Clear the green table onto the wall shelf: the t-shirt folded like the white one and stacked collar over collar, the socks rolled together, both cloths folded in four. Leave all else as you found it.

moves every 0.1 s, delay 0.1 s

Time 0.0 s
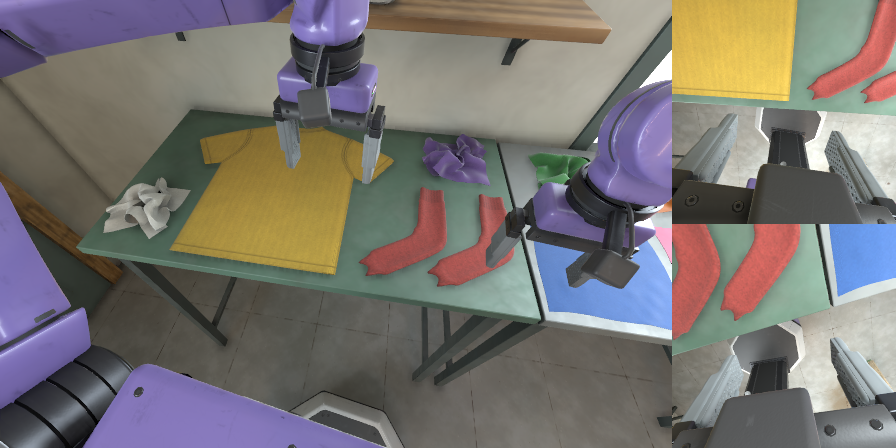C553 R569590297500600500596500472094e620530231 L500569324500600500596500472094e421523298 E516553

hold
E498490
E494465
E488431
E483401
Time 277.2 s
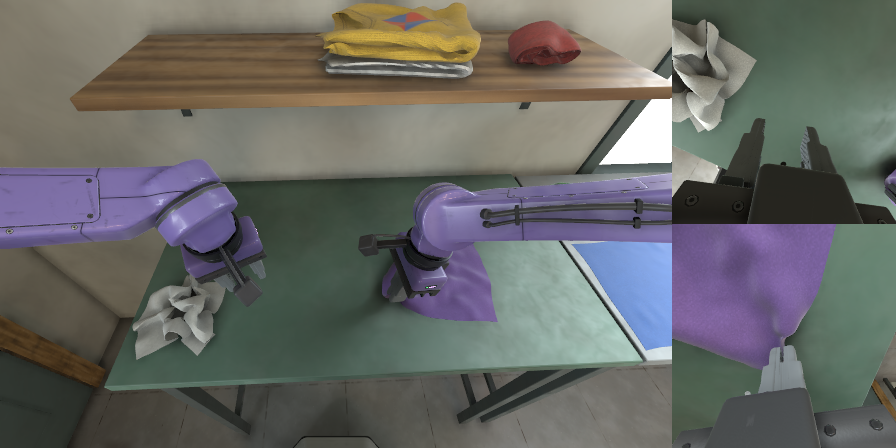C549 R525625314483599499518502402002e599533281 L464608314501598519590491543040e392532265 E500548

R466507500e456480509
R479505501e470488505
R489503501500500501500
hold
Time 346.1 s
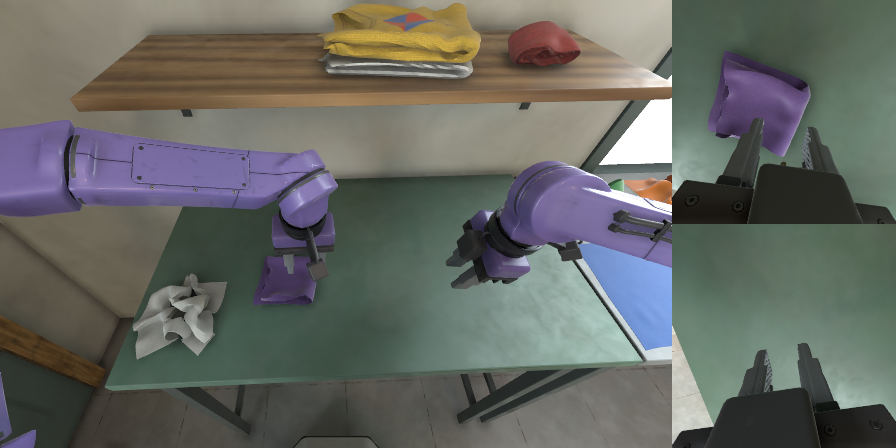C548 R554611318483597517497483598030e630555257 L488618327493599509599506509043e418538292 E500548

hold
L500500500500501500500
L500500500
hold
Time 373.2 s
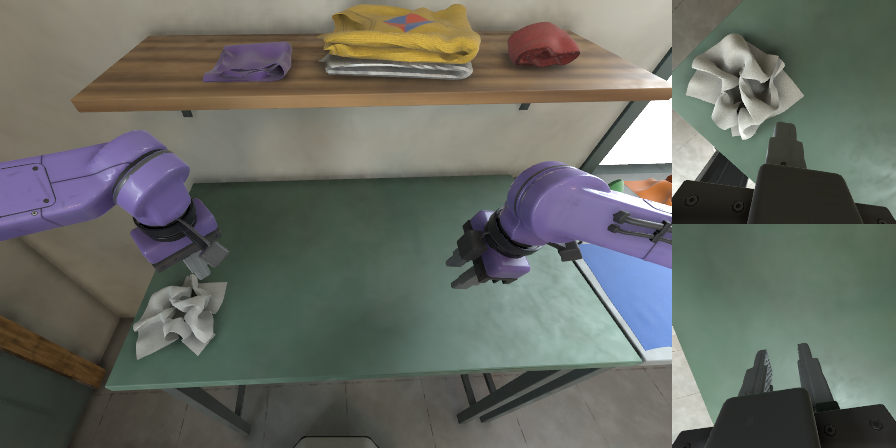C548 R554611318483597517497483598030e630556258 L445607316494600507572500569000e382544263 E500548

L496533512496496496500
L496534512496496496500
L497533512496496496500
L498524508
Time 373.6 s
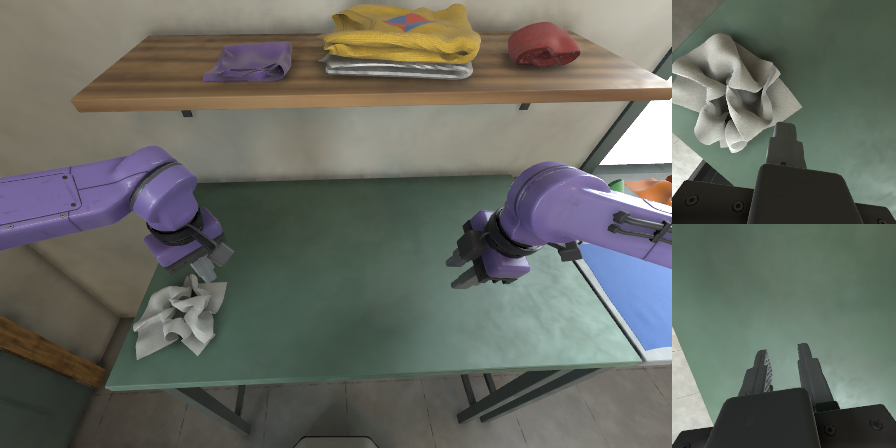C548 R555611318483597517497483598030e630556257 L444617320497600502569500572000e382548266 E500548

L499514505
L499506502500500499500
L500502500500500499500
hold
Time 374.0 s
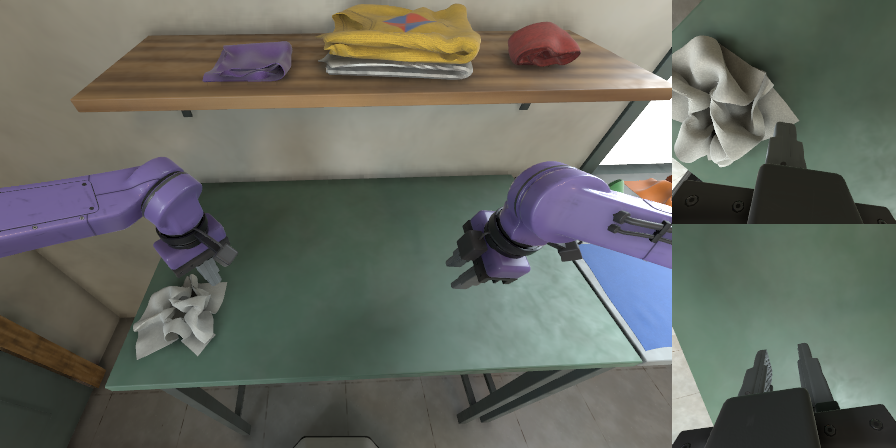C549 R555611318483597517497483598030e630556257 L444622322499600500568500573000e382549267 E500548

L500500500
L500501500
L499505500
L499511499
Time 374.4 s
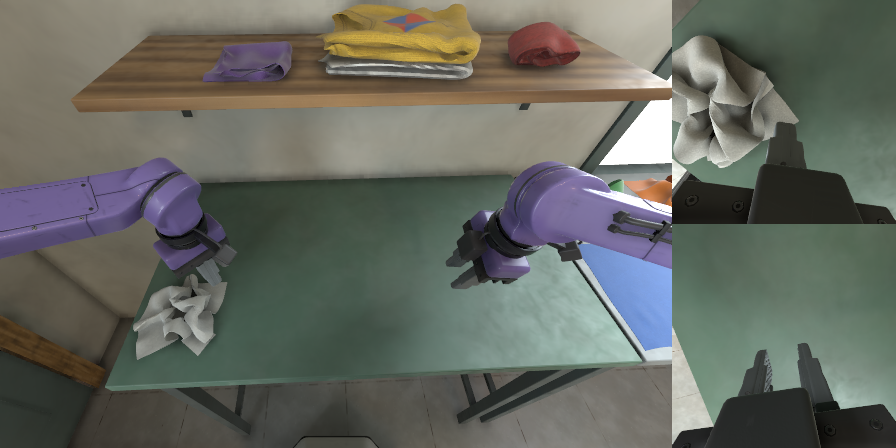C548 R555611318483597517497483598030e630556257 L444622322500600500568500573000e382550267 E500548

L499516499
L499518498
L499519498
L499518498
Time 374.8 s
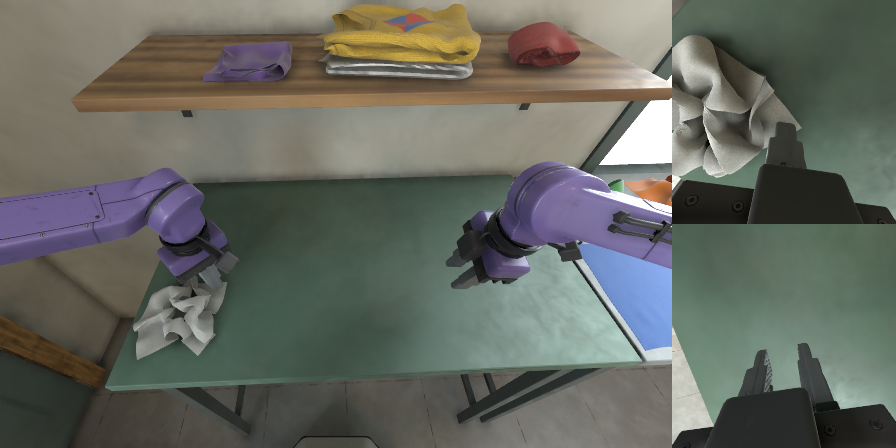C549 R555611318483597517497483598030e630556257 L443627321500600500568500573000e382551268 E500548

L499514499
L499509499
L500506499
hold
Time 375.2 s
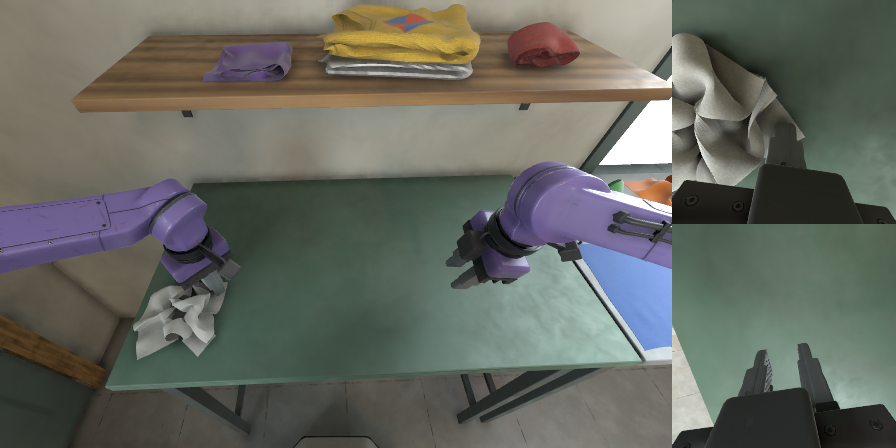C548 R554611318483597517497483598030e630556258 L443630321500600500568500573000e382552269 E500548

L499504500
L499503500
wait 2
L500502500
L502502504
L506502508
L511502515
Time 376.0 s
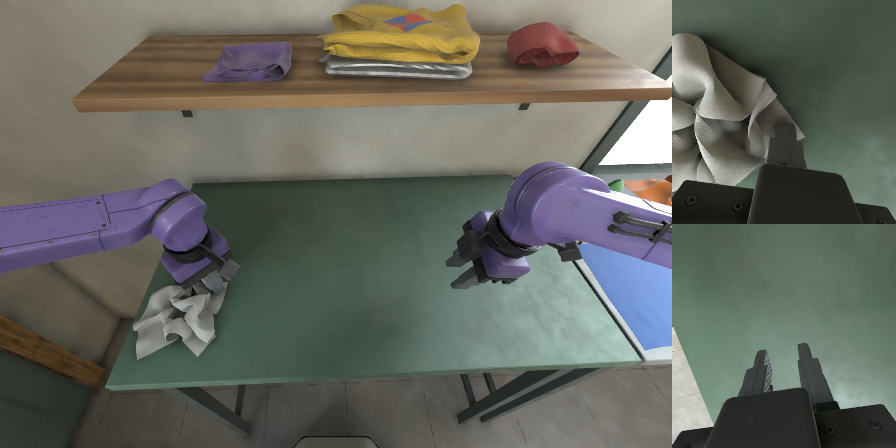C548 R555611318483597517497483598030e630556258 L443630322500600500568500573000e382552270 E500548

L516502520
L520502523
L523502524
L525502522
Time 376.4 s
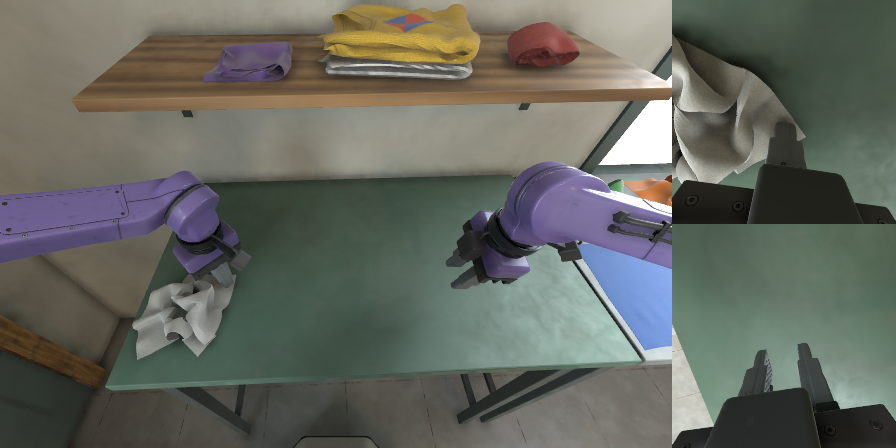C548 R554611318483597517497483598030e630556258 L448630327500600500568500573000e388550277 E500548

L527502520
L529502517
L531502516500499500500
L533502514
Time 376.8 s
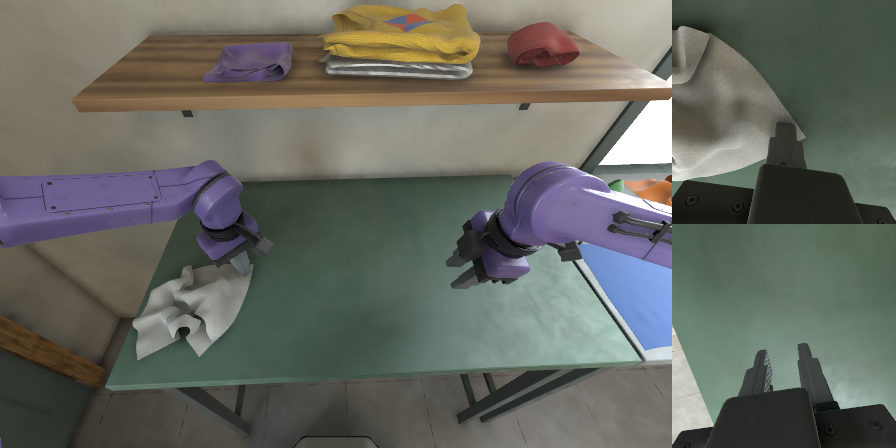C548 R555611318483597517497483598030e630556258 L455630333500600500568500573000e394549282 E500548

L534502513500498499500
L535502512
L535502510500498499500
L535502508
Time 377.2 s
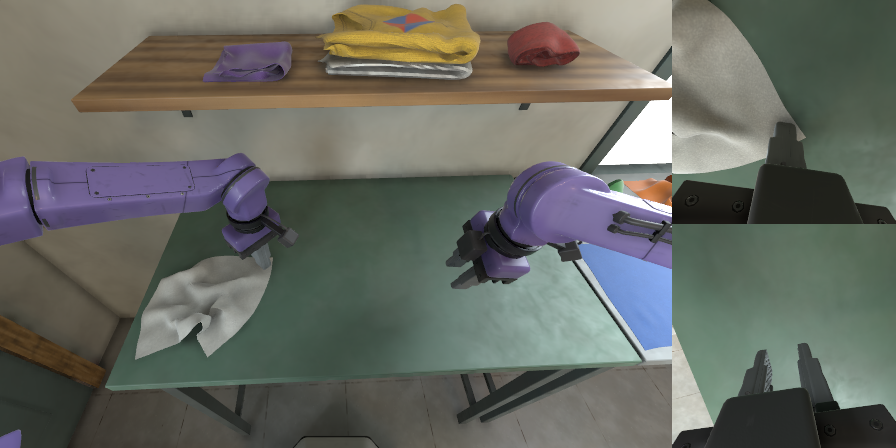C548 R555611318483597517497483598030e630556258 L466630337500600500567501575000e404549290 E500548

L535502506
L535502505500499500500
L536502504
L536502504500498500500
